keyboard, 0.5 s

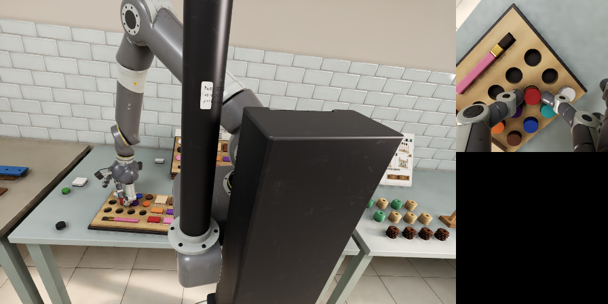R -341 642 712, -11 99 -4, -70 -5 71, 26, tips 0 -25 176, 30 110 168, 0 25 179, -30 111 167. Base. Camera 689, 5 48 88, 99 -11 0

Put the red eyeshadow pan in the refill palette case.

> z13 thumb 0 -7 0 index 0 13 -9 middle 0 3 -1 ring 0 11 -9
